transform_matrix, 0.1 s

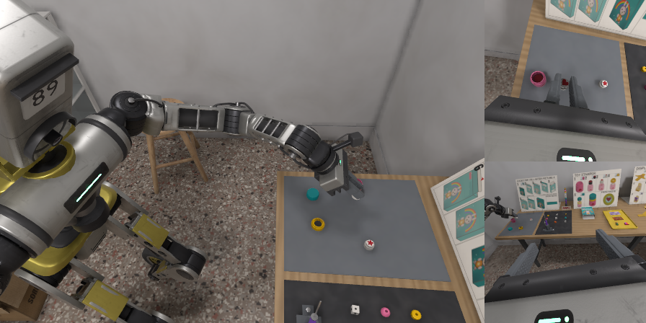R 260 -324 286, 89 34 -29, 39 -91 13, 110. L 634 287 71, 69 14 -71, 20 -98 0, 16. Base. Camera 568 -222 691, -29 60 -74, 93 37 -6
right matrix: 0.220 0.390 0.894 0.260 0.231 -0.911 0.340 -0.324 0.948 0.132 -0.291 0.286; gripper: 0.110
left matrix: 0.693 0.200 0.692 0.634 0.143 -0.980 0.140 0.287 0.706 0.002 -0.708 0.071; gripper: 0.016
base: 0.000 0.000 0.000

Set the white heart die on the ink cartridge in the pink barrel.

left matrix: 0.694 0.199 0.692 0.633 0.142 -0.980 0.139 0.293 0.706 0.002 -0.708 0.070; gripper: 0.012
